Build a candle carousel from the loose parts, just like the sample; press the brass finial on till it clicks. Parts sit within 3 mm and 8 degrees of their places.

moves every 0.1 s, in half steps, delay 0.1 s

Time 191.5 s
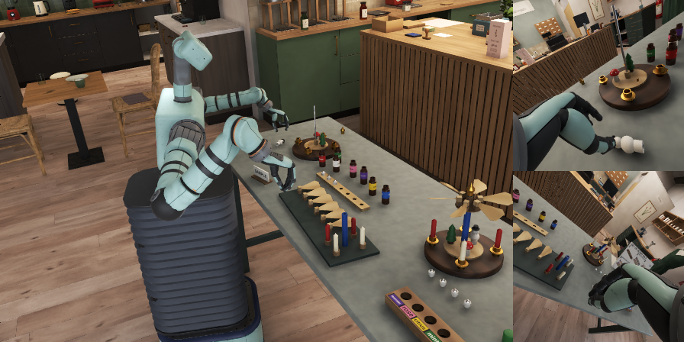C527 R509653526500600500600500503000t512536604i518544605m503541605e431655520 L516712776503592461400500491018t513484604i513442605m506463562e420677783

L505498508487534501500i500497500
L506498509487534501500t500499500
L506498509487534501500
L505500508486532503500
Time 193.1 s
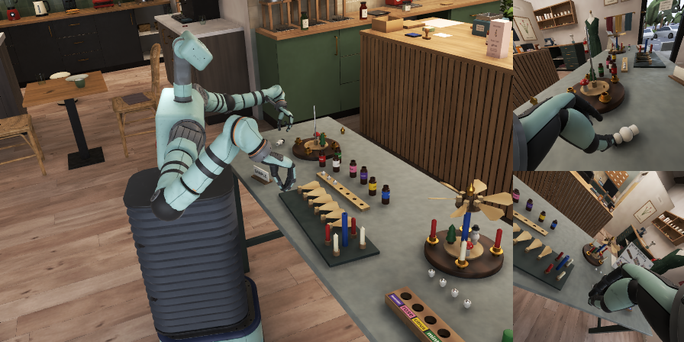C527 R509653526500600500600500503000t512536604i518544605m503541605e430655520 L518714779469579448414500551017t513481604i513440605m505463562e451676778

L487530480
L483536478
L486534482
L488526485
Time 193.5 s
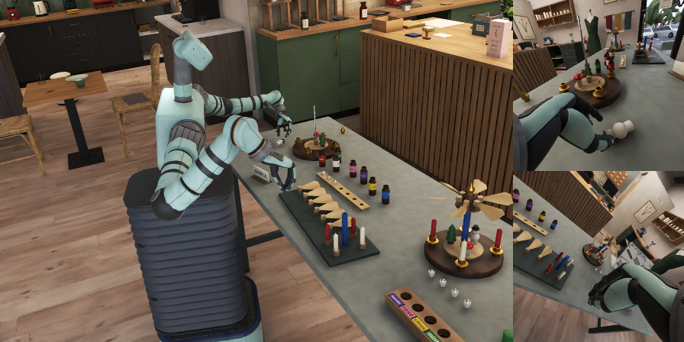C527 R509653526500600500600500503000t512536604i518544605m503541605e430655520 L515723774469579448414500551017t513481604i513440605m505463562e446680777

L491518487
L494512491
hold
hold
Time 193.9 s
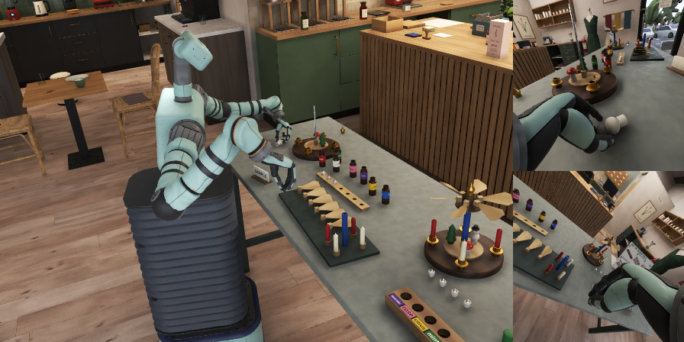C527 R509653526500600500600500503000t512536604i518544605m503541605e431655520 L514726772469579448414500551017t513481604i513440605m505463562e445683776

L498498499t500497500i500501500
Lt500495500i500504500
hold
Lt500496500
Lt500496500i500504500
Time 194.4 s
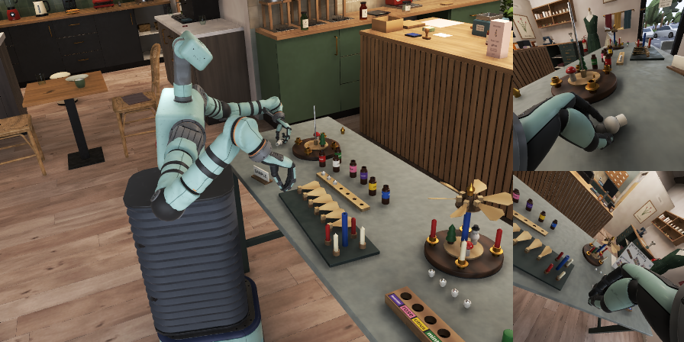C527 R509653526500600500600500503000t512536604i518544605m503541605e431655520 L514726772469579448414500551010t513477604i513443605m505463562e445683776

Lt500496500
Lt500496500i500504500
Lt500496500i500504500
Lt500496500i500504500
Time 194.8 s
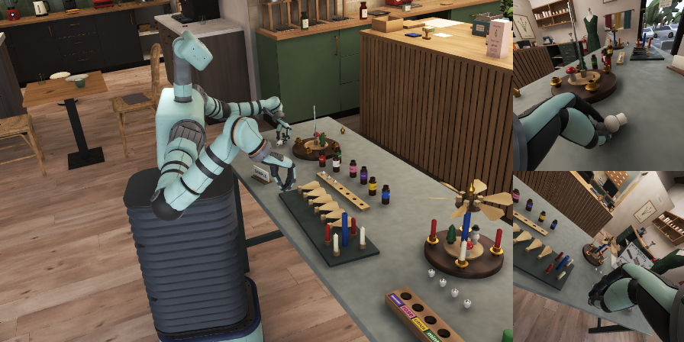C527 R509653526500600500600500503000t512536604i518544605m503541605e431655520 L514726772469579448414500551005t513473605i513446605m505463562e445683776

Lt500497499i500503499
Lt500493497i500507497m501500498
Lt501489496i502511496m501500497
Lt501489496
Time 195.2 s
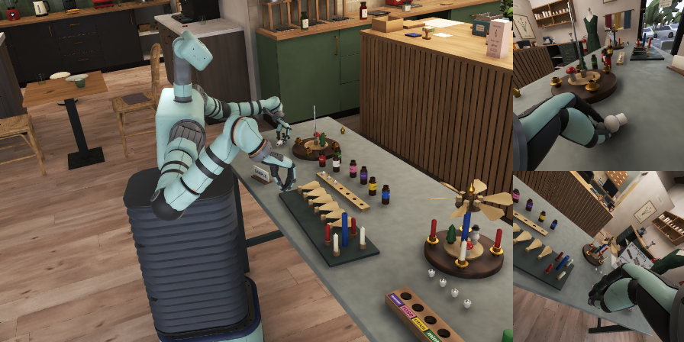C527 R509653526500600500600500503000t512536604i518544605m503541605e431655520 L514726772469579448414500551003t513472604i513448605m506463560e445683776

Lt501489496i502510497m500500497
Lm500500497
hold
Lt501490497m500500497
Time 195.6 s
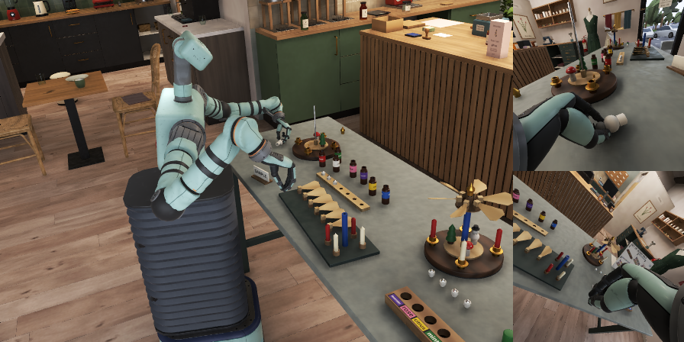C527 R509653526500600500600500503000t512536604i518544605m503541605e431655520 L514726772469579448414500551002t513471604i514448605m506463557e445683776

L497494501
L497482501
L497470501m500500498
L498464499
